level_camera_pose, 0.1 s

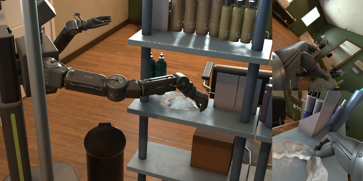R 331 845 1559, 12 94 32, 98 -6 -20, 0, tips 13 31 105, 18 43 106, 3 39 106, -10 39 103, -23 40 92. L -165 573 2106, 92 -15 -36, -36 4 -93, 81, tips 13 10 103, 18 -89 104, 3 -89 105, -11 -90 102, -24 -88 86. Camera 1716, 1 44 90, 100 -2 0
R583711640512594532598494480000t500500500i500500500m500500500r500500500l500500500 L459643777592485464464504407081t500500500i500500500m500500500r500500500l500500500

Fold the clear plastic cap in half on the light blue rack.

R583706640515594531598490483000t500508499i500496498m500499499l500501500
